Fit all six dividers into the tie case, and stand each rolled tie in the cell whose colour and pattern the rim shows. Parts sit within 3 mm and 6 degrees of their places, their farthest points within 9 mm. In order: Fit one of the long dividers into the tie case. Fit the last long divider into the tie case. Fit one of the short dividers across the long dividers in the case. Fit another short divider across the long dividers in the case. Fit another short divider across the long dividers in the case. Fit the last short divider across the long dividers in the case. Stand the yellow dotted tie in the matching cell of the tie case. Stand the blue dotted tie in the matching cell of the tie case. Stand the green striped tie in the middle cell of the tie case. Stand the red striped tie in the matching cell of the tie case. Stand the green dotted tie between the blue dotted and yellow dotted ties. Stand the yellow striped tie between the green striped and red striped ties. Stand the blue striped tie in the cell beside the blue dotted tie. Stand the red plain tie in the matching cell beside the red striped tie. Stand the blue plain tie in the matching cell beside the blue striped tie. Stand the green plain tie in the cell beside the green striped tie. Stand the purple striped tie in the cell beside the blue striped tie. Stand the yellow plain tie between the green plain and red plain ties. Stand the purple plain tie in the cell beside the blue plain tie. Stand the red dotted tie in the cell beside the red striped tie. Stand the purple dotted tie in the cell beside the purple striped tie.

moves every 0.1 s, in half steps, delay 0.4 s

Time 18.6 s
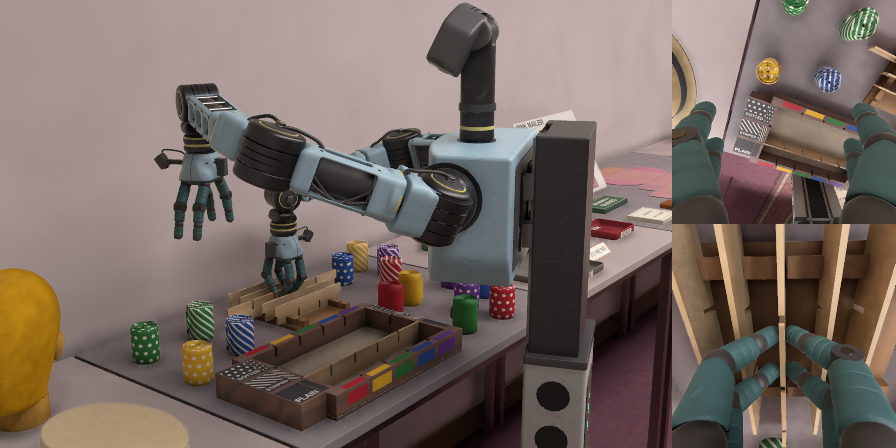C515 R468670739500600500576500435001t519490632i519508632m481508632r481489631e538596764 L438607651500600500533500595112t519566631i519434631m481434631r481566631e475564585

R544430390503498498500m500479488r500520489
R555460365e473480481
R561482352502498496500e460486470
R563494348502500496500
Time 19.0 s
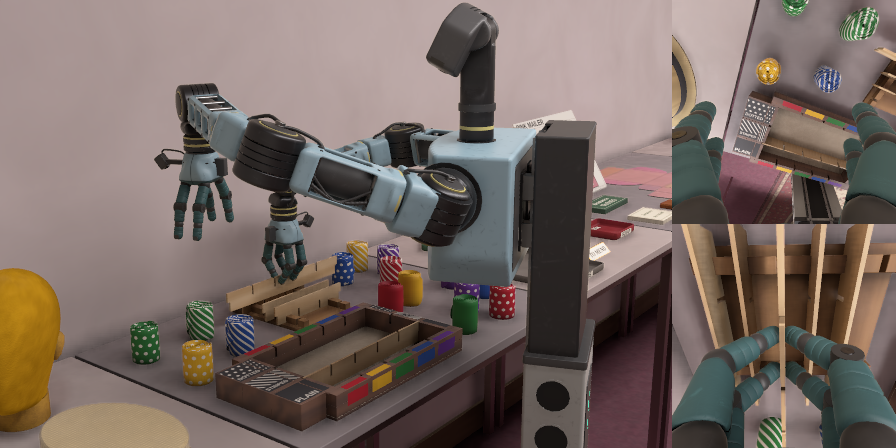C515 R469659737499600500576501435000t519491631i519506631m481506631r481491630e540591765 L438607652500600500533500595112t519566631i519434631m481434631r481566631e475564585

R564500347502500496500
R563500346
R563500346500500497500
R564502347500500497500
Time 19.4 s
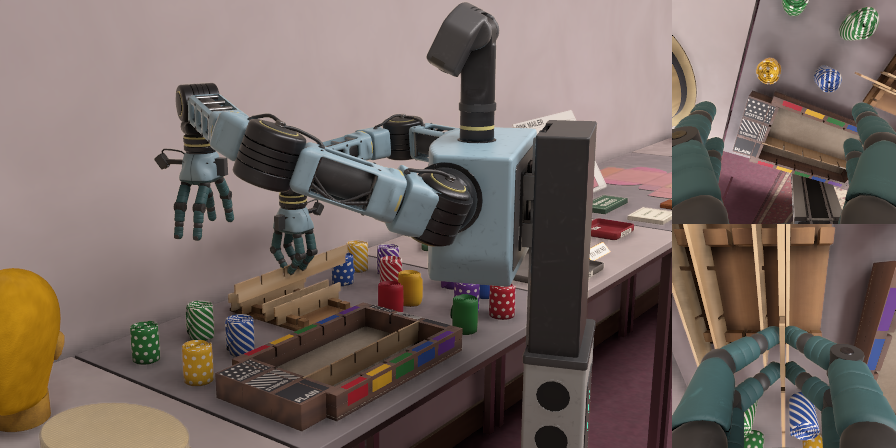C515 R476650718500600502576502435000t519492631i519506631m481506631r481491630e537587763 L438607651500600500533500595112t519566631i519434631m481434631r481566631e475564585

R562504351500500497500
R558510365500498497500
R551518380500498497500
R541530408
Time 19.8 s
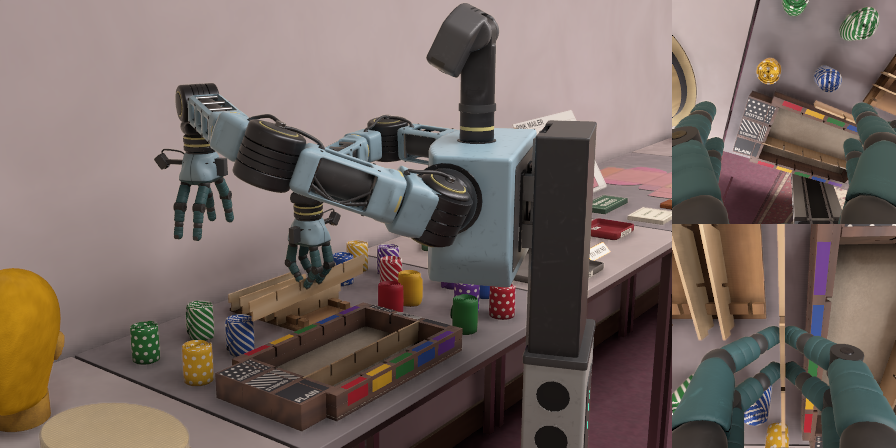C515 R485650694501600504576502435000t519492631i519506631m481506631r481491630e527587755 L438607651500600500533500595112t519566631i519434631m481434631r481566631e475564585

R530538437i500476486r500519490
R516532465
hold
R505506496
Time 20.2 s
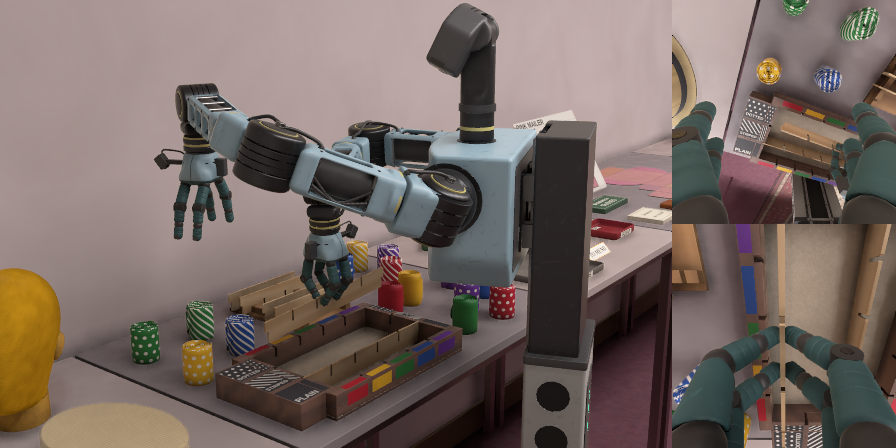C515 R494651672503600505577501436000t519492631i519506631m481506631r481491630e516588741 L438607651500600500533500595112t519566631i519434631m481434631r481566631e475564585

hold
hold
hold
R503514500502500499500
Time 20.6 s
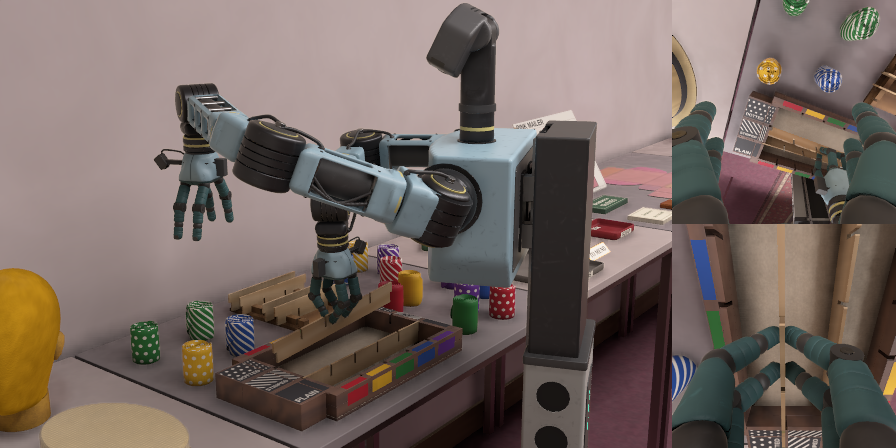C515 R497656663503600505577501436000t519492631i519506631m481506631r481491630e513591734 L438607651500600500533500595112t519566631i519434631m481434631r481566631e475564585

R504528499
R504538499
R504540499503500500500
R502534499501500502500
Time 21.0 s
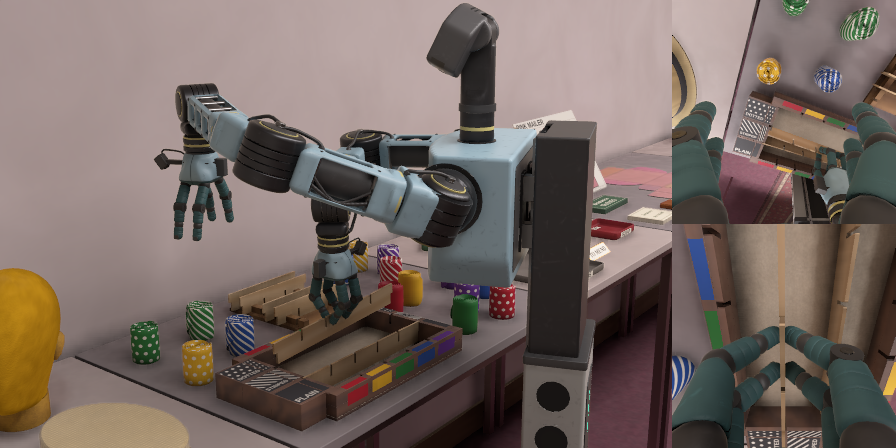C515 R498657663503600505577501436000t519492631i519506631m481506631r481491630e513591734 L438607651500600500533500595112t519566631i519434631m481434631r481566631e475564585

R500526497498500504500
R500522497495500504500
R502522499494500505500i500476485m500480489r500518491
R503522500494500505500
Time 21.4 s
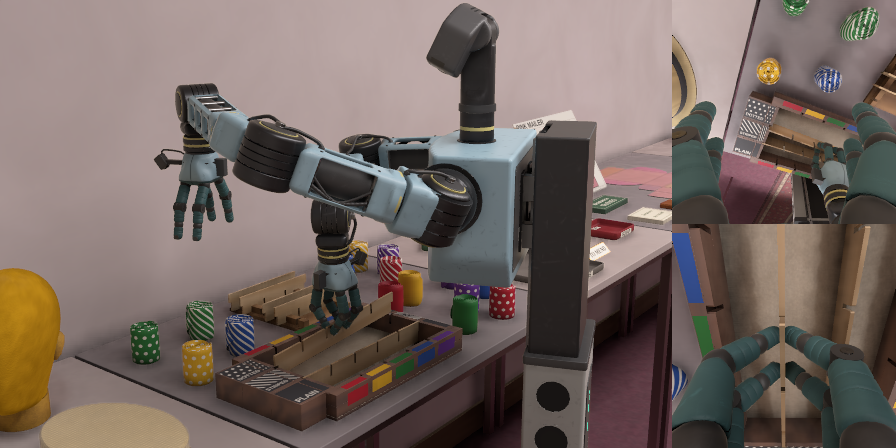C515 R498663663504600506577501436000t519492631i519506631m481506631r481491630e513594733 L438607651500600500533500595112t519566631i519434631m481434631r481566631e475564585

R500526500494500505500
R502528499495500504500
R500528500
R502520499498500501500
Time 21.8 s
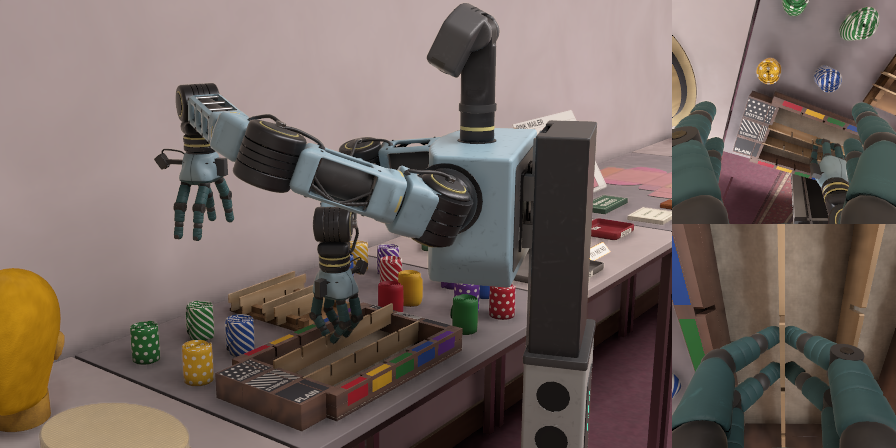C515 R498666663502600504577501436000t519492631i519506631m481506631r481491630e513596733 L438607651500600500533500595112t519566631i519434631m481434631r481566631e475564585

hold
hold
hold
hold
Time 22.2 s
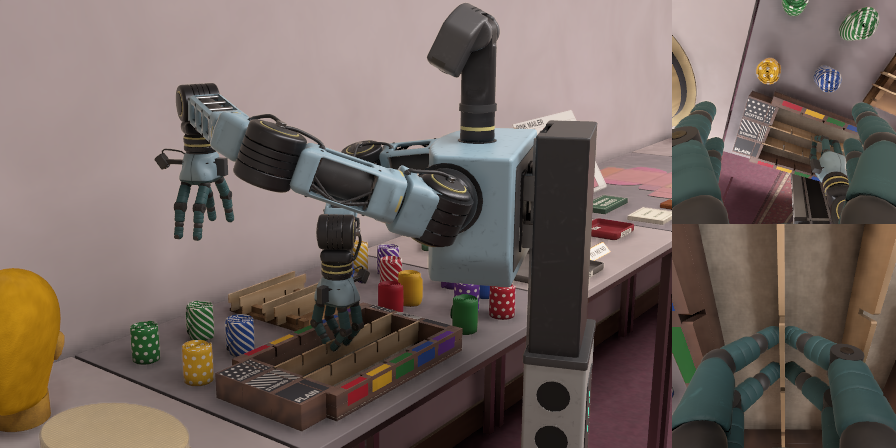C515 R498671663500600501577501436000t519492631i519506631m481506631r481491630e514598735 L438607652500600500533500595112t519566631i519434631m481434631r481566631e475564585

Rt500508496i500487493m500490495r500509496
R500504500t500499500i500499500m500499500r500499500
Rt500498500i500502500m500502500r500498500
R500500500t500496500i500504500m500504500r500496500e498492497
R502478499t500490500i500513500m500513500r500490500
R500452507t500488500i500516499m500516499r500488500
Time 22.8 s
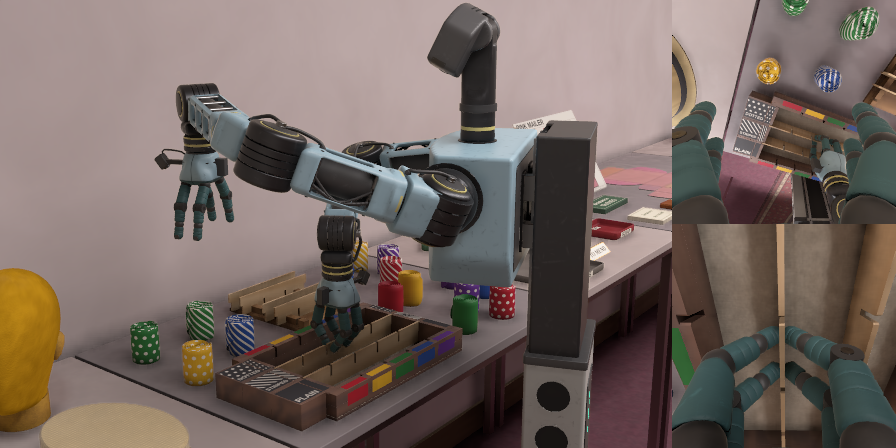C515 R498671663499600501577501436000t519491631i519506631m481506631r481491630e514598735 L438607651500600500533500595112t519566631i519434631m481434631r481566631e475564585

R497438545t500492500i500512500m500511500r500492500
R491442590t500497500i500505500
R487458634
R482472660500502500500
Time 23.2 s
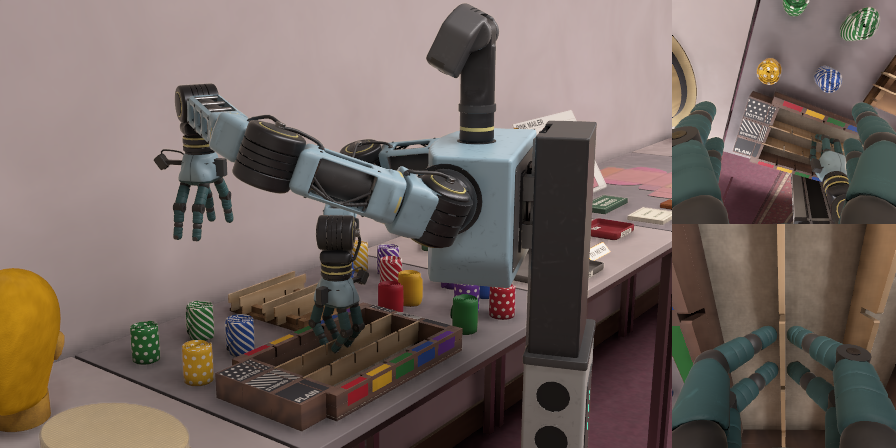C515 R497670663499600501577501436013t519484631i519513631m481513631r481485631e514597735 L438608651500600500533500595112t519566631i519434631m481434631r481566631e475564585

R482484673
R481488676
R481490676
R481492676502500499500
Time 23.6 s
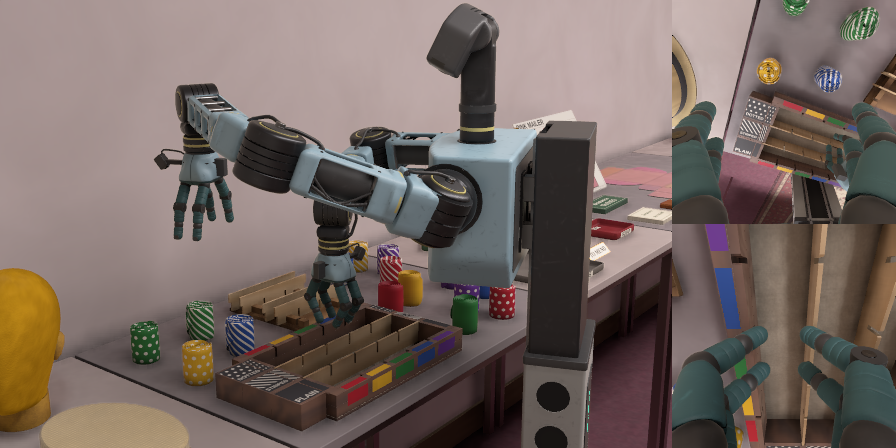C515 R496661677499600501577501436026t519479631i519521631m481521631r481479631e519592745 L438607651500600500533500595112t519566631i519434631m481434631r481566631e475564585

R482492667e595492558
R484494656e583492542
R487494634e566494527
R488496610e546498517
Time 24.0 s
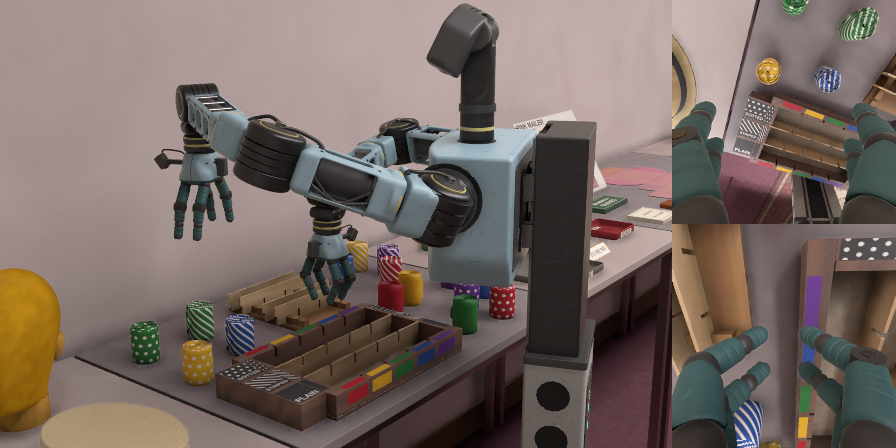C515 R492659705499600500576500435026t519479631i519521631m481521631r481479631e536590763 L438607651500600500533500595112t519566631i519434631m481434631r481566631e475564585

R495496572502502499500e529500511
R496498538e510498503
R500498513
hold
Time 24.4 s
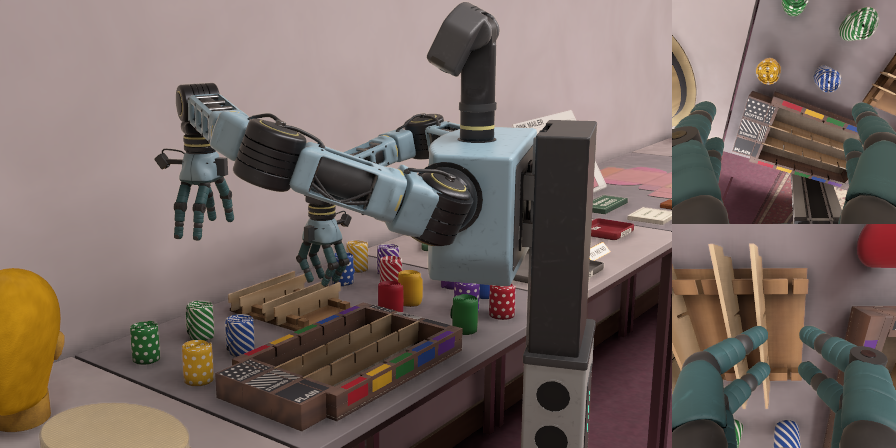C515 R490658729500600500576500435026t519479631i519521631m481521631r481479631e551588771 L438607652500600500533500595112t519566631i519434631m481434631r481566631e475564585

hold
hold
hold
hold
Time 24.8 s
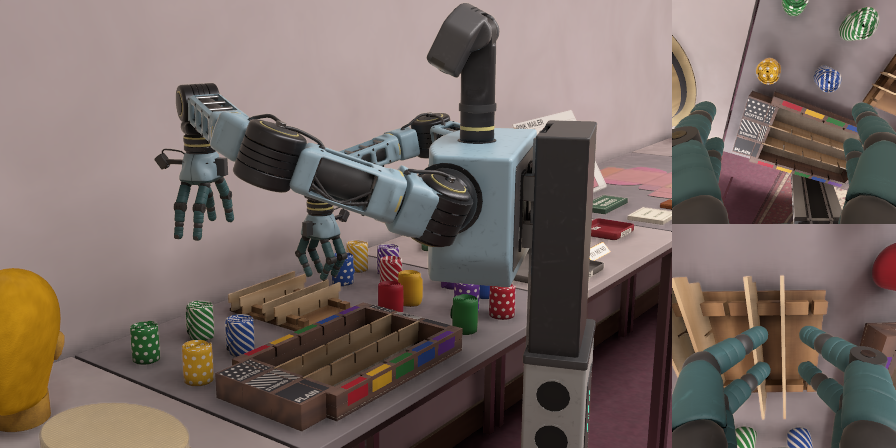C515 R489658736500600500576500435026t519479631i519521631m481521631r481479631e555588773 L438607652500600500533500595112t519566631i519434631m481434631r481566631e475564585

R500498497
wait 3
R483520475t500504500i500495500m500496500r500504500
R465544454500498503500
R459562446t500504500i500495500m500496500
R463566455t500504500i500495500m500496500r500504500
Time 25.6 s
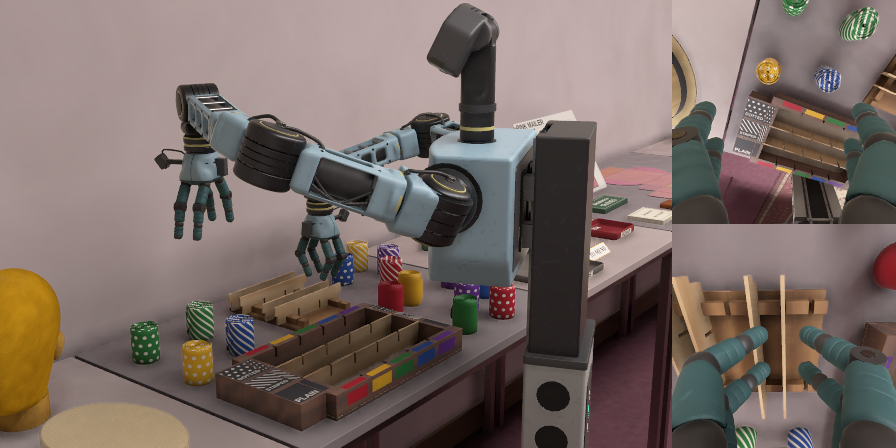C515 R489658736500600500576500435026t519479631i519521631m481521631r481479631e555588772 L438607652500600500533500595112t519566631i519434631m481434631r481566631e475564585

R478552471t500504500i500495500m500496500
R491532485t500504500i500495500m500496500r500504500
Rt500504500i500495500m500496500r500504500
R502504499500500500500t500504500i500495500m500496500
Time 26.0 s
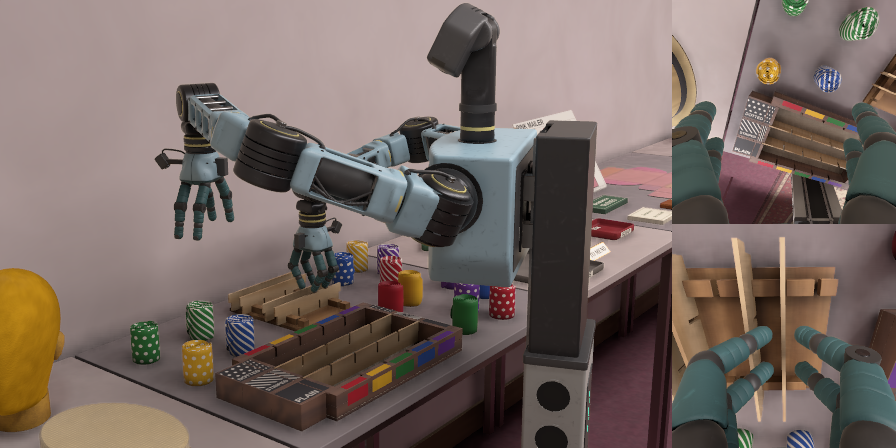C515 R484665730500600500576500435017t519483631i519516631m481518631r481482631e548590770 L438607652500600500533500595112t519566631i519434631m481434631r481566631e475564585

Rt500504500i500495500m500496500r500504500
R502500499t500504500i500495500m500496500
Rt500505500i500495500m500496500r500504500
R502494499t500499500i500500499m500496501r500504501
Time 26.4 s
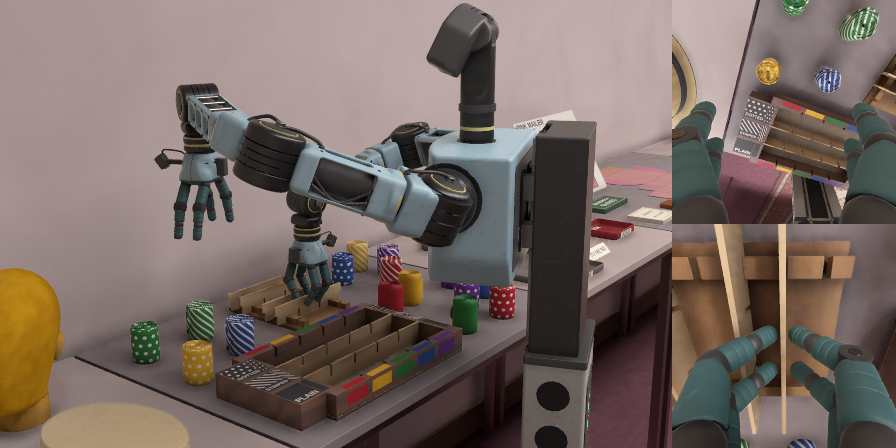C515 R482670728499600500576500435007t519488631i519511631m481513631r481486631e544593768 L438607652500600500533500595112t519566631i519434631m481434631r481566631e475564585

R502472499i500500499m500496500
R506446495500496500500t500504499i500494498m500497499r500502499
R520424474500478500500t500510496i500485494m500489494r500511494
R543420447502454499500t500515493i500478489m500481489r500519489
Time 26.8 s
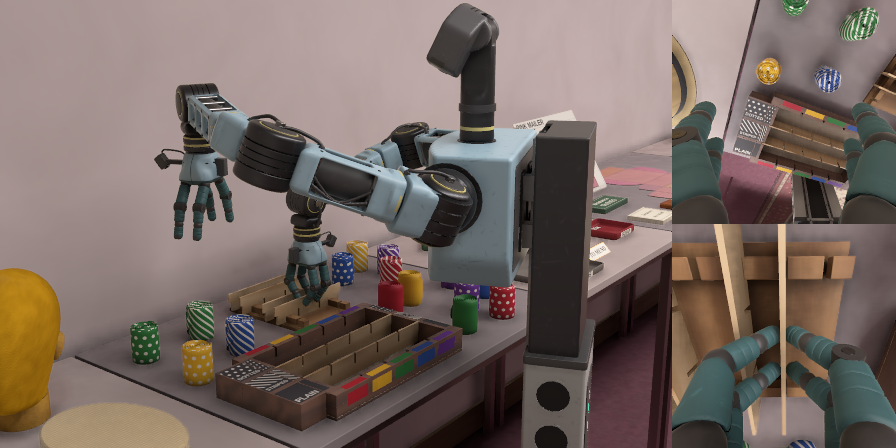C515 R482670728500600500576500435001t519491632i519508632m481509631r481490631e543593767 L438607651500600500533500595112t519566631i519434631m481434631r481566631e475564585

R568438415504424499500t500516492i500476486m500479488r500521488e495472496
R587464390504402499500e481478489
R601484375504388499500m500481489
R606496368505382496500
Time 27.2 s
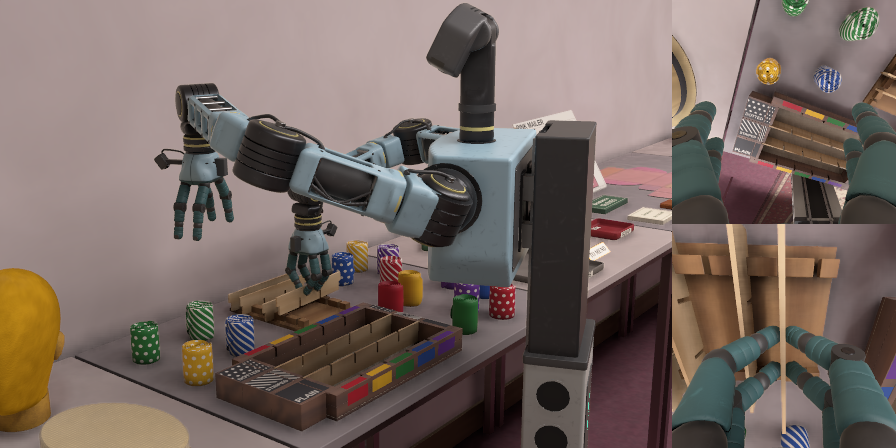C515 R483662726500600500580500440000t519491631i519507631m481507631r481491631e545591768 L438607652500600500533500595112t519566631i519434631m481434631r481566631e475564585

R608500369506382498500r500519490
R605502371504384499500
R598502382503392500500e426496440
R590504393502402499500
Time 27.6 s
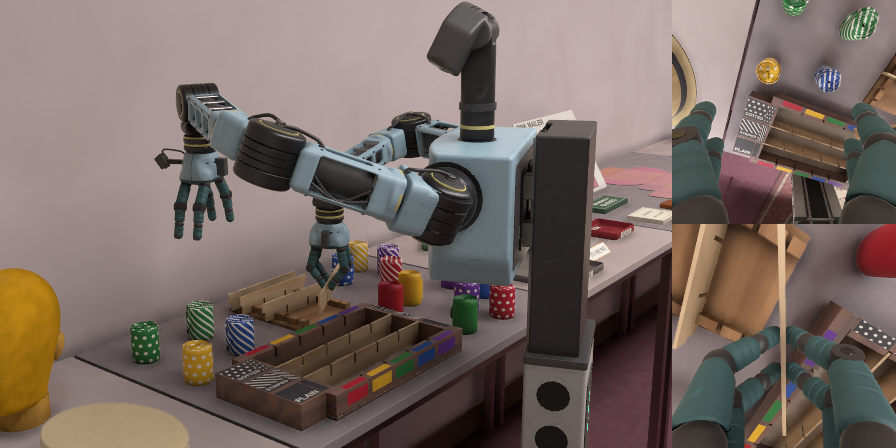C515 R496656709499600503599502488000t519492631i519506631m481507630r481492630e543587767 L438607651500600500533500595112t519566631i519434631m481434631r481566631e475564585

R576506412502420499500
R560508431500436500500
R539508455500458500500
hold
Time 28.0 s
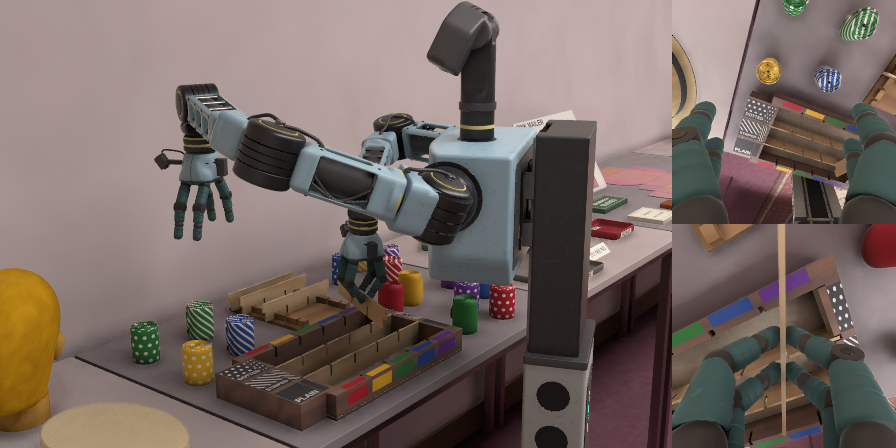C515 R512656689496600505587501549000t519492631i519506631m481507630r481492630e533587760 L438607651500600500533500595112t519566631i519434631m481434631r481566631e474564585

hold
hold
hold
R504514502
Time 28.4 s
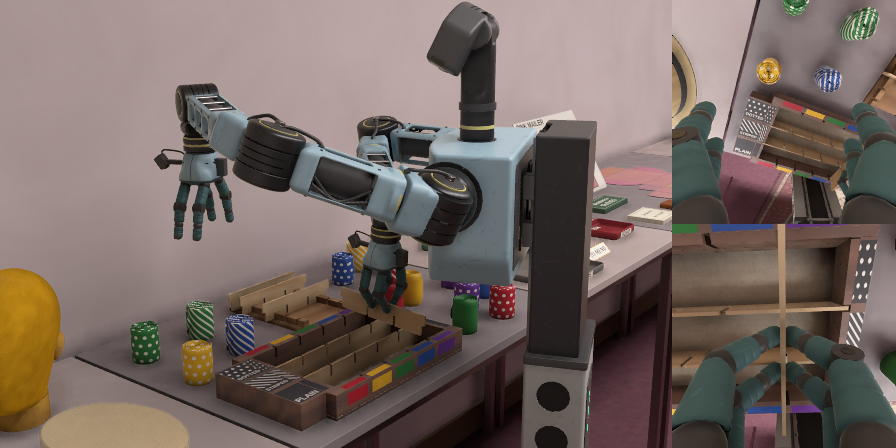C515 R520657678495600504565500576000t519492631i519506631m481507630r481492630e523587751 L438607651500600500533500595112t519566631i519434631m481434631r481566631e474564585

R504530502498500501500
R504542502i500476486
R503542500
R504534499
R506524498
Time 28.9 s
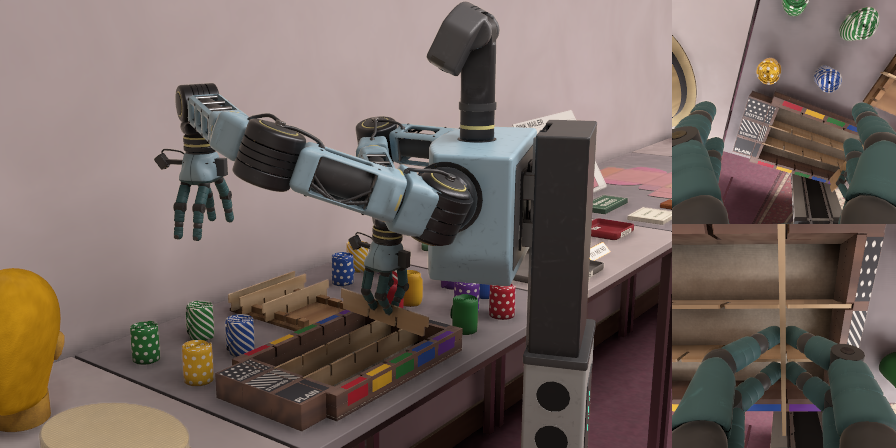C515 R521658677495600504564500577000t519492631i519506631m481507630r481492630e522587750 L438607651500600500533500595112t519566631i519434631m481434631r481566631e474564585

R505518496498502497500
R503516498496500495500
R501520502495500494500
R501524502494500495500i500475485m500482490r500518491
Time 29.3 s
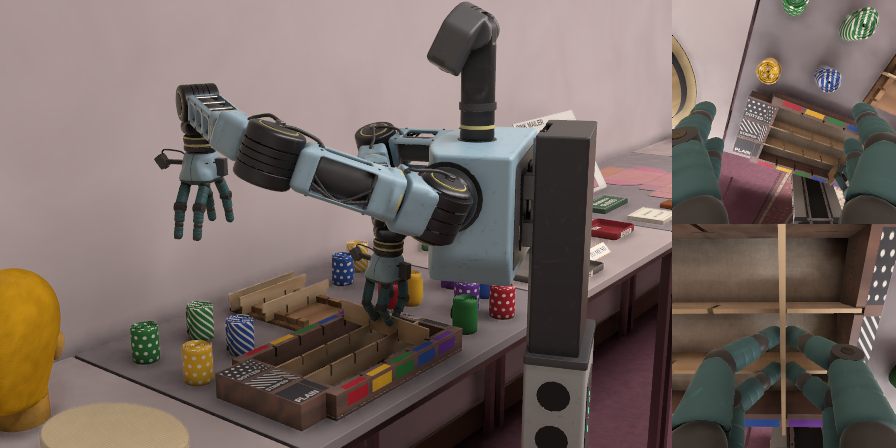C515 R521664678495600504564501577000t519492631i519506631m481506630r481492630e522591750 L438607651500600500533500595112t519566631i519434631m481434631r481566631e474564585

R501526502494500495500
R501526502
R501518502
hold
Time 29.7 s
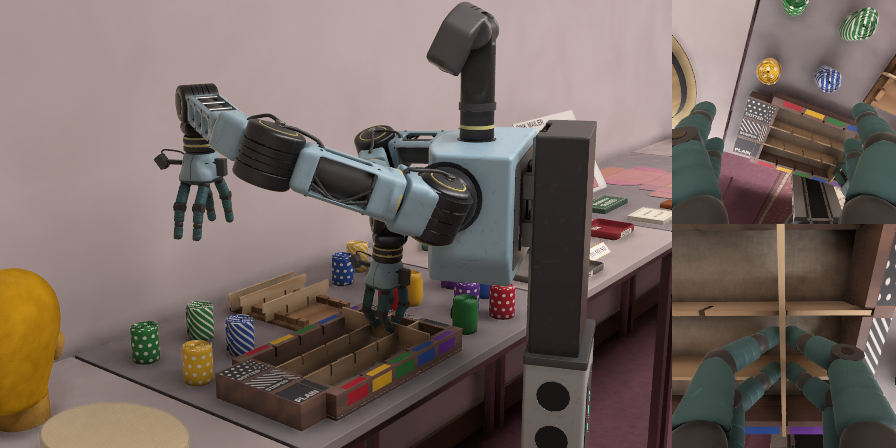C515 R521667678497600502564500577000t519492631i519506631m481506630r481492630e523593750 L438607651500600500533500595112t519566631i519434631m481434631r481566631e474564585

hold
hold
Rt500512494i500481489m500486493r500514493
R500504500t500504498i500493497m500495498r500505498
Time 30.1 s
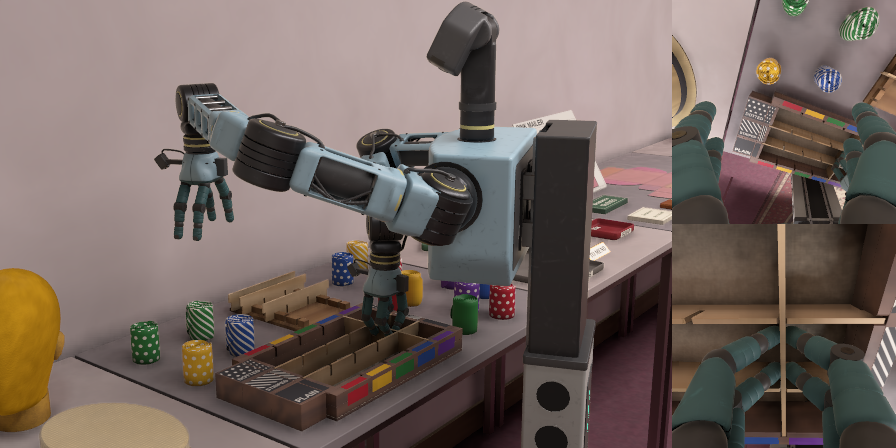C515 R521671678499600499564501577000t519492631i519506631m481506630r481492630e524595751 L438607651500600500533500595112t519566631i519434631m481434631r481566631e474564585

Rt500499500i500501500m500501500r500499500
R502498499t500497500i500503500m500503500r500497500
R503478500t500495500i500505500m500505500r500495500
R498454507500506500500t500487500i500515499m500513500r500487500
R478440540500528500500t500489500r500489500
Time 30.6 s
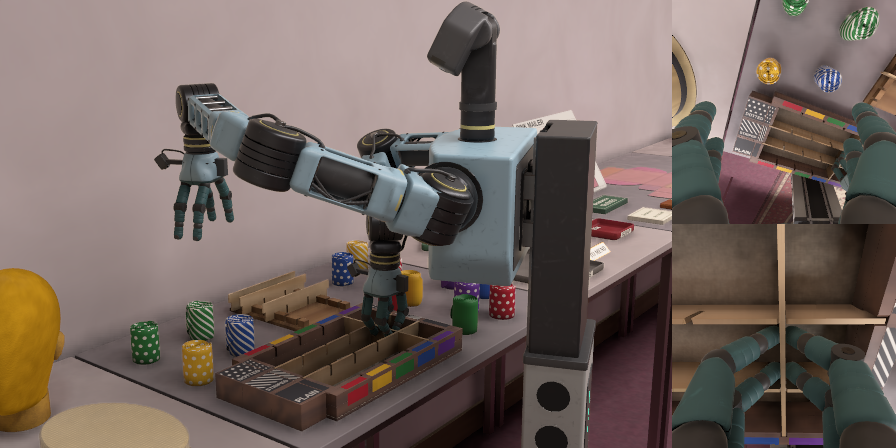C515 R521671678499600499564501577000t519491631i519507631m481507630r481491630e524595751 L438607651500600500533500595112t519566631i519434631m481434631r481566631e474564585

R453442579500556500500t500493500i500509500r500493500e565460568
R431458616502582499500e592466583 Le501502502
R418472639502598499500e602474580
R411484649500604500500
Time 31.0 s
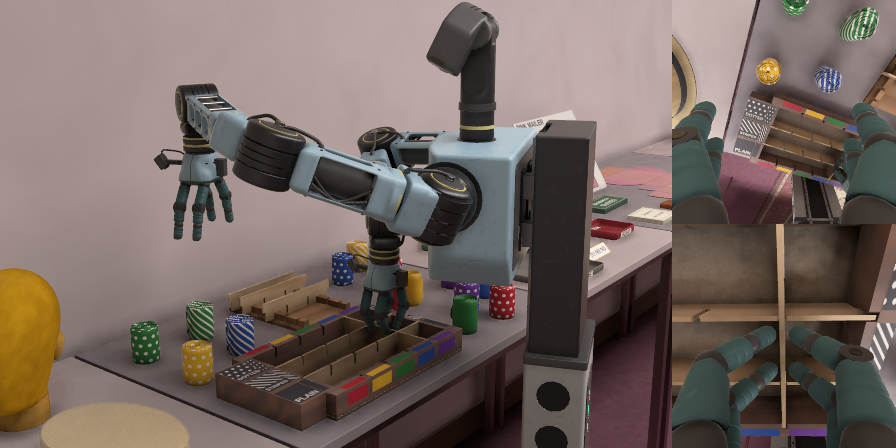C515 R521667678499600499565501576016t519483631i519515631m481515631r481484631e524594752 L438607651500600500533500595112t519566631i519434631m481434631r481566631e474564585

R407488652500608500500
R409490653502608499500
R410492652502608499500
R414492647503604500500
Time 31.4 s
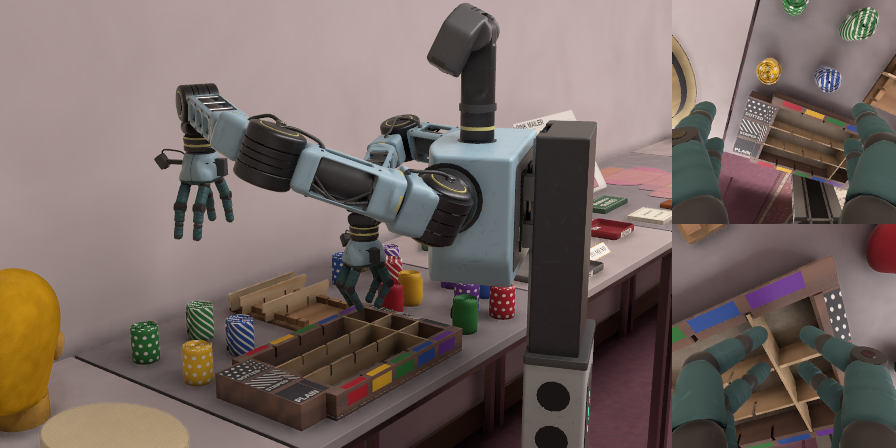C515 R510660696500600499592500540027t519479631i519521631m481521631r481479631e537588764 L438607651500600500533500595112t519566631i519434631m481434631r481566631e475564585

R418494636503596500500
R431494616503584500500
R444496594503568500500e496496498
R464496561501544502500e493496498
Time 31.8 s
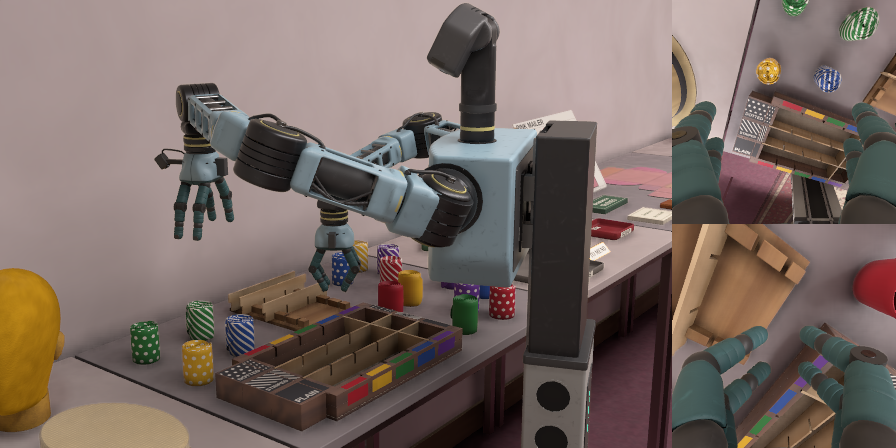C515 R495659721500600499598499482027t519479631i519521631m481521631r481479631e550588771 L438607651500600500533500595112t519566631i519434631m481434631r481566631e475564585

Re492494496
hold
hold
hold
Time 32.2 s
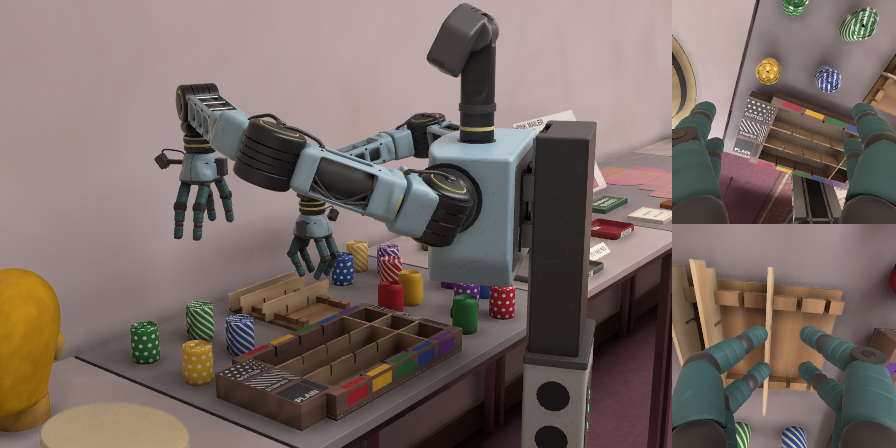C515 R484658740500600499580499440026t519479631i519521631m481521631r481479631e552588772 L438607652500600500533500595112t519566631i519434631m481434631r481566631e475564585

hold
R481520475502500499500t500504500i500495500m500496500r500504500
R463542455
R456562446t500504500i500495500
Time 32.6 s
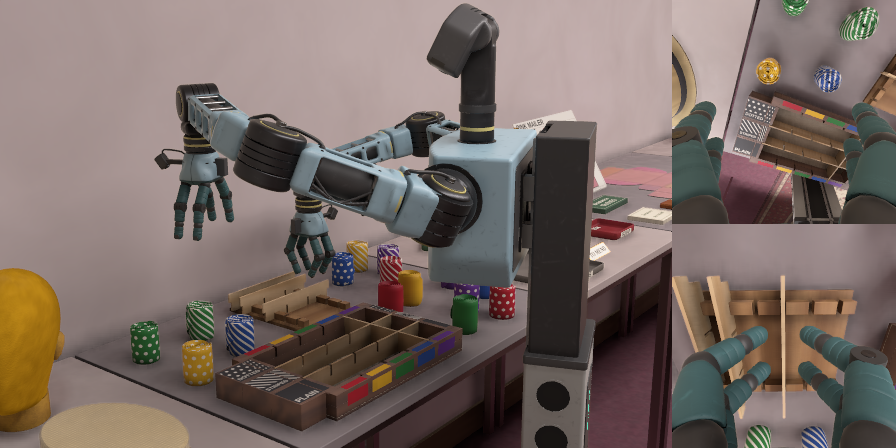C515 R482658742500600499576500435026t519479631i519521631m481521631r481479631e552587771 L438607652500600500533500595112t519566631i519434631m481434631r481566631e475564585

R463566452t500504500i500495500m500496500r500504500
R478550469501500502500t500504500i500495500m500496500r500504500
R493532485t500504500i500495500
Rt500504500i500495500m500496500r500504500
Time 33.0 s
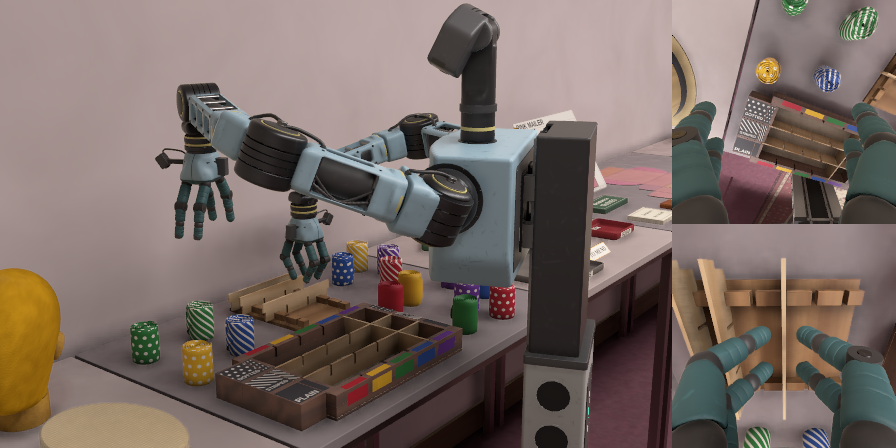C515 R479662738501600500576499435020t519482631i519518631m481518631r481482631e548588770 L438607652500600500533500595112t519566631i519434631m481434631r481566631e475564585

Rt500504500i500495500m500496500r500504500
Rt500504500i500495500r500504500
Rt500504500i500495500m500496500r500504500
Rt500504500i500495500m500496500r500504500
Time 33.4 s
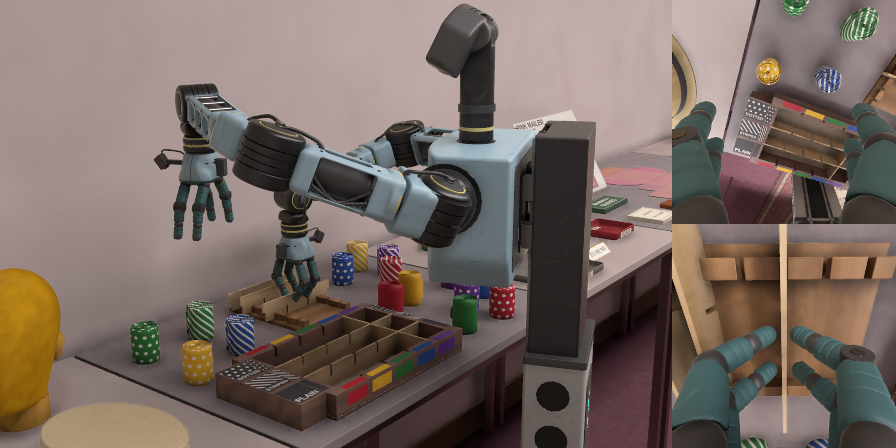C515 R475670734501600500576500435010t519486631i519512631m481515631r481486631e541592766 L438607651500600500533500595112t519566631i519434631m481434631r481566631e475564585

R502494499t500499500i500500499r500504500
R502470499i500500499m500496500r500499500
R504444495500498500500t500502500i500496499m500499500r500501500
R515424471500482500500t500508497i500487495m500492496r500509496
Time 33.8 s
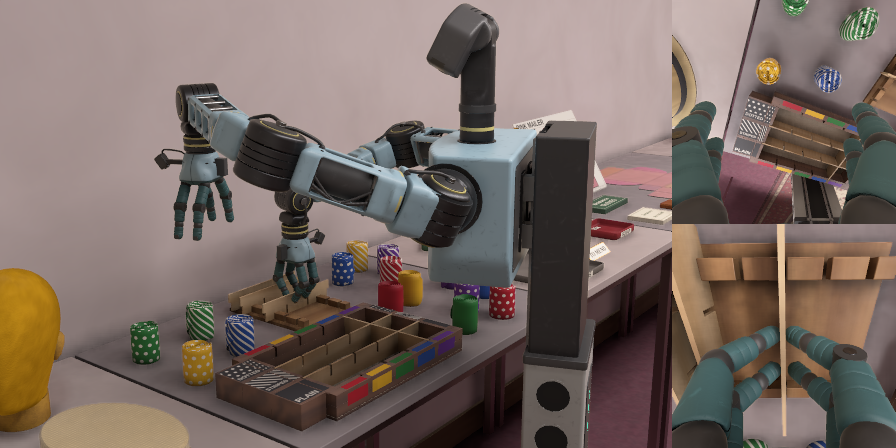C515 R475670734500600500576500435002t519490631i519508632m481511631r481490631e540592766 L438607651500600500533500595112t519566631i519434631m481434631r481566631e475564585

R532420440502462499500t500514494i500480490m500484491r500518491
R551440403502438499500t500516492i500476487m500479488r500522488
R565464374503420498500m500481489
R573484358503408498500i500477487e458488472
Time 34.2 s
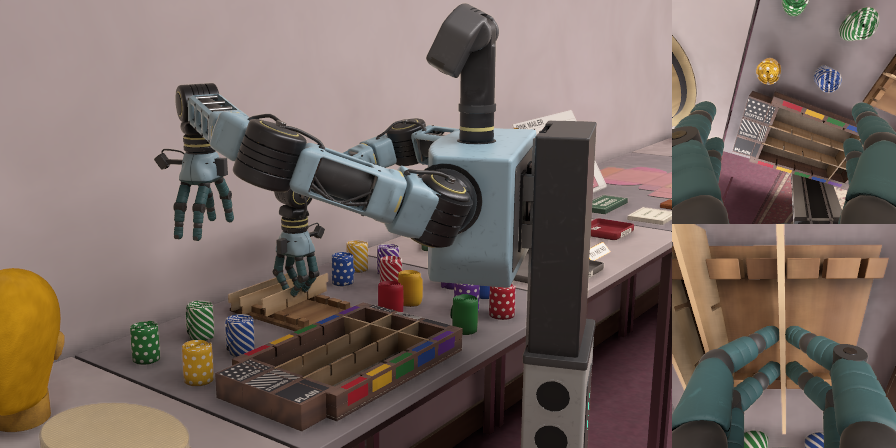C515 R475665733500600500577500436002t519490631i519508631m481508631r481490631e541591766 L438607652500600500533500595112t519566631i519434631m481434631r481566631e475564585

R578494352503402498500e448488462 Le497504502
R579498351503402498500
R581502349504400499500
R579500351503402500500
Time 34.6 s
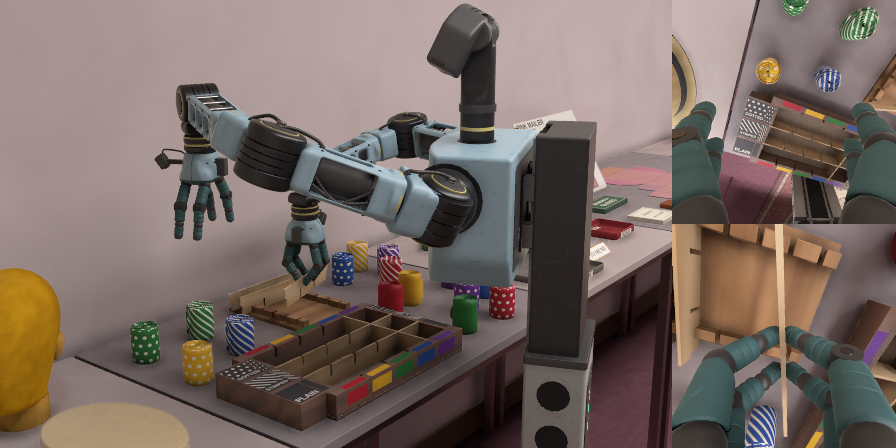C515 R483656718500600502594501465000t519492631i519506631m481507630r481492630e541587766 L438607652500600500533500595112t519566631i519434631m481434631r481566631e475564585

R579500353503404500500
R574502363502410499500
R567504378500420500500
R556506399500434500500
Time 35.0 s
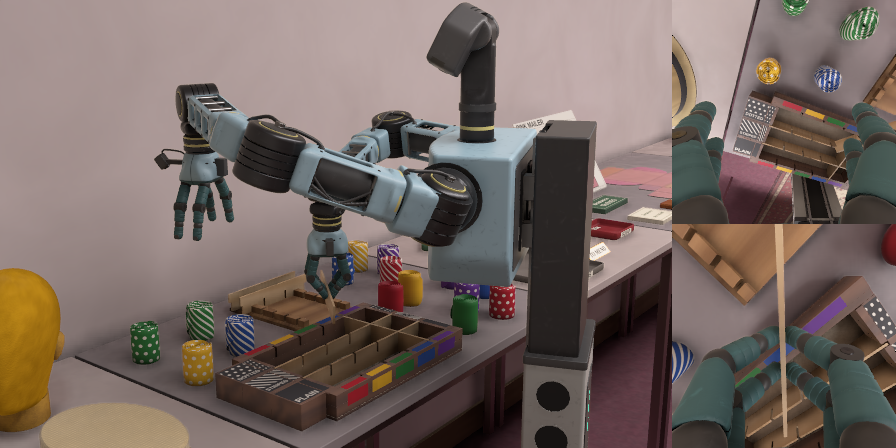C515 R494656694499600505598500519000t519492631i519506631m481507630r481492630e531585759 L438607651500600500533500595112t519566631i519434631m481434631r481566631e474564585

R545508420500448500500
R529508450500466500500
hold
R508502491
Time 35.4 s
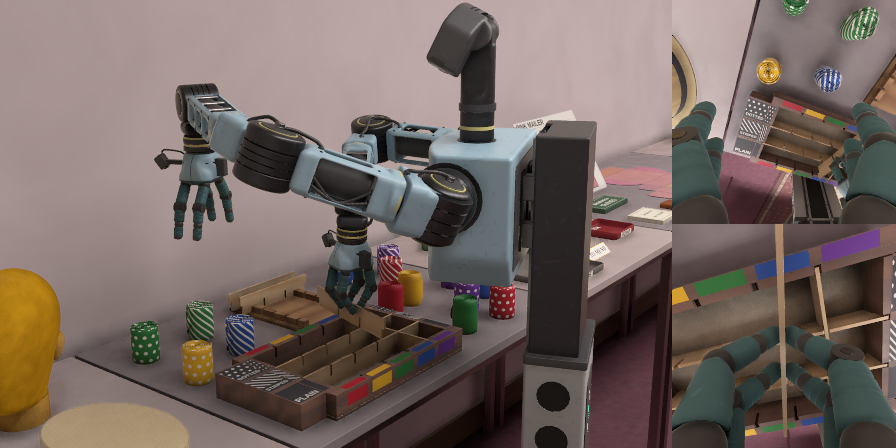C515 R505656673496600506578499563000t519492631i519506631m481507630r481492630e519585745 L438607651500600500533500595112t519566631i519434631m481434631r481566631e474564585

R503500498497498500500
hold
hold
hold
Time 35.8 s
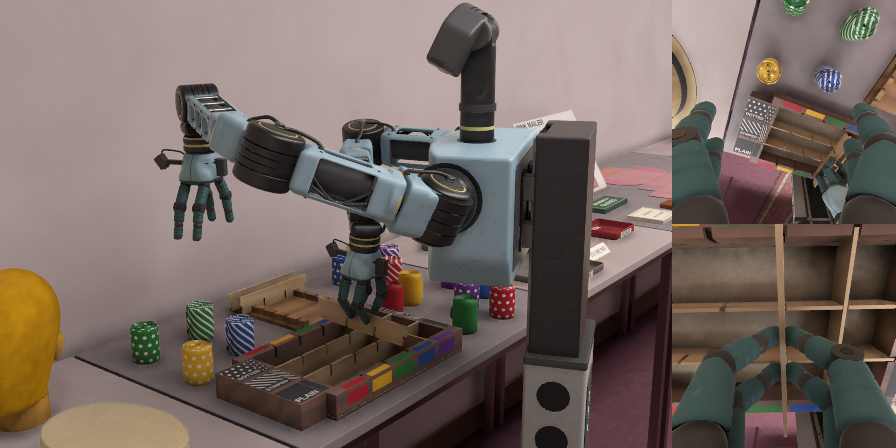C515 R509657664495600505565499576000t519492631i519506631m481507630r481492630e514586736 L438607651500600500533500595112t519566631i519434631m481434631r481566631e474564585

R504500502498502501500
R505502504i500477486m500482490
R505514504500504503500
R504530502
R503540500
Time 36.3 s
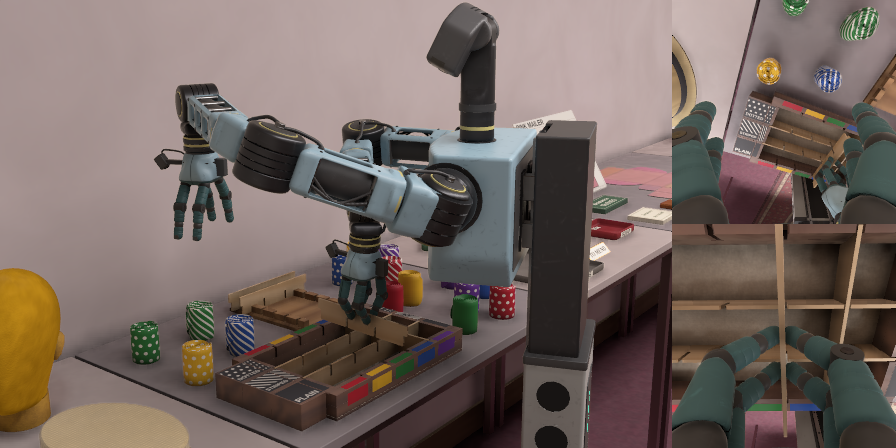C515 R510657664495600504564500577000t519492631i519506631m481507630r481492630e514586736 L438607651500600500533500595112t519566631i519434631m481434631r481566631e474564585

R503542500501500502500
R504534499
R506524498500500500500
R506518498498500497500
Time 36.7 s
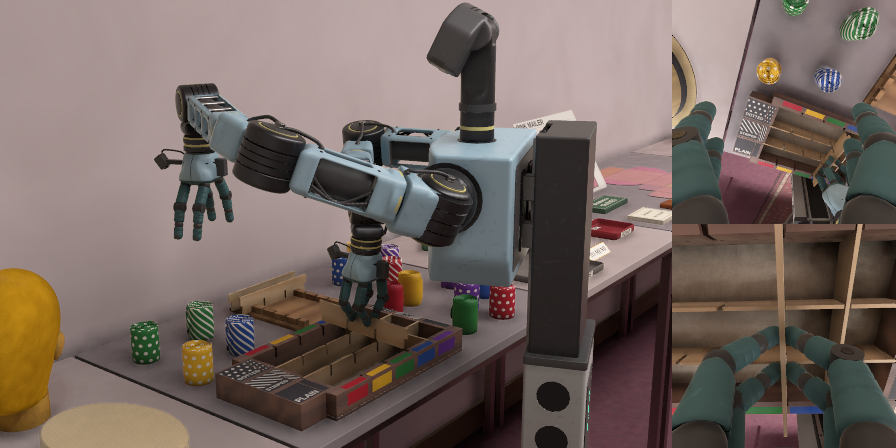C515 R510659665495600504566501575000t519492631i519506631m481507630r481492630e514587737 L438607651500600500533500595112t519566631i519434631m481434631r481566631e474564585

R504516499495500496500
R501520502494500495500
R501524502494500495500
R501528502495500494500i500476486m500482491r500519490e504514505
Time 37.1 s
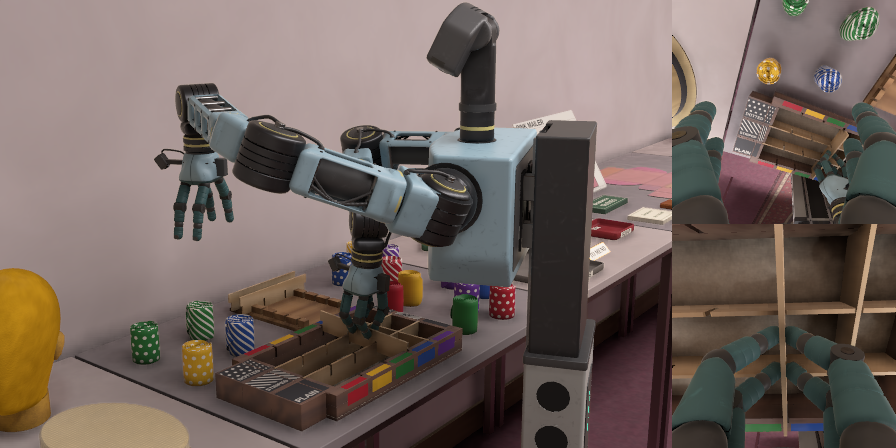C515 R510665664494600504566500575000t519492631i519506631m481507630r481492630e514590735 L438607651500600500533500595112t519566631i519434631m481434631r481566631e474564585

R500526500e502510506
R500520500e501506504
hold
hold
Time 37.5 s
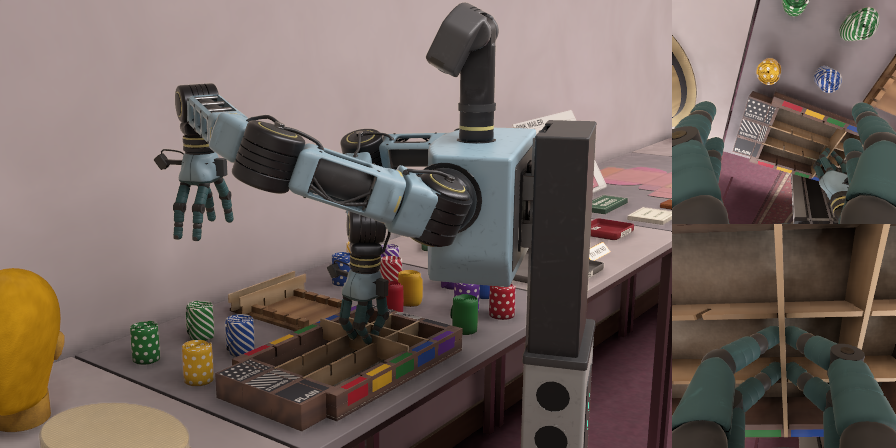C515 R510668665497600502566501575000t519492631i519506631m481507630r481492630e514592737 L438608651500600500533500595112t519566631i519434631m481434631r481566631e474564585

hold
Rt500511495i500482490m500487494r500515493
R500504500t500504498i500494497m500495498r500505498
Rt500499500i500501500m500501500r500499500
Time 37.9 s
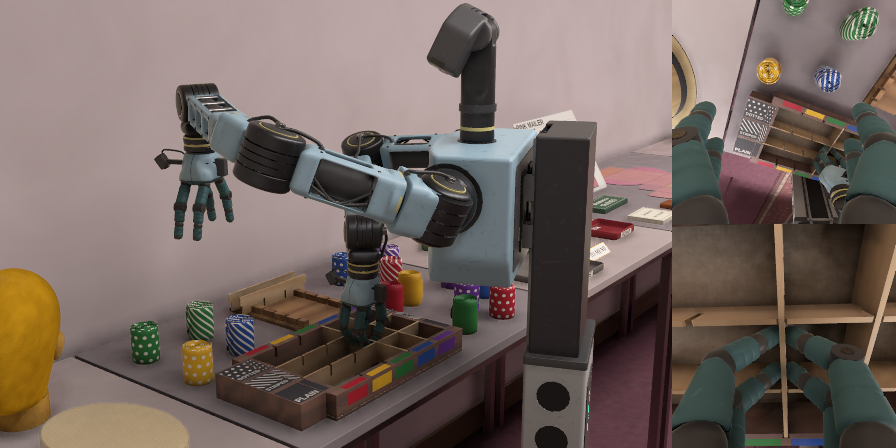C515 R510671665499600500566501575000t519492631i519506631m481507630r481492630e515593737 L438607651500600500533500595112t519566631i519434631m481434631r481566631e474565585

R501500502t500497500i500503500m500503500r500497500
R503480500t500495500i500505500m500505500r500495500
R499456506500502500500t500487500i500515499m500513500r500487500
R485442537500518500500t500489500r500489500
R467442576500538500500t500493501i500509500m500508501
R449458615500558500500t500498500r500497500
R438472639499568498500
